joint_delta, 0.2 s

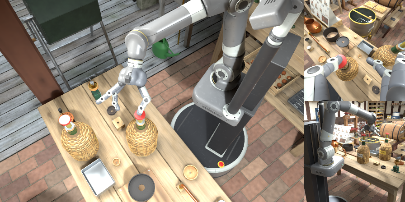R joints 9 7 59 108 26 63 -9, 295 502 370, -26 66 -70, 94 34 -3, 71, tips 0 -48 175, 30 122 159, 0 47 178, -30 125 157. Torso joints 642. Base. Camera -60 836 1249, 29 -41 -86, -82 -57 0

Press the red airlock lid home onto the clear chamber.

R503473502510506482481502t500498502i500503497m500500500r500500500 T499 B500500500
